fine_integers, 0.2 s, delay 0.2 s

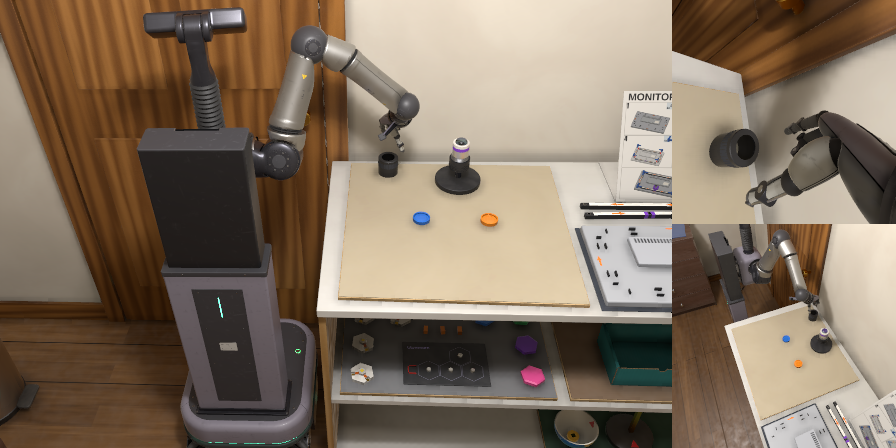R 287 -446 133, 16 -19 -97, 85 52 4, 56, tips 13 -7 104, 13 85 105, 5 36 62, -9 34 55. Base. Camera -1313 -383 1174, 76 5 -64, 4 -100 -3
28700,-44637,13316,14325,25267,-1284,5554,1272,-742,10380,1300,8524,10481,536,3621,6219,-859,3404,5506,0,0,0

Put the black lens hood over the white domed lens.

29517,-42310,9487,12113,25991,-1718,5554,1269,-749,10378,1305,8509,10476,537,3632,6179,-861,3411,5467,4,3,1
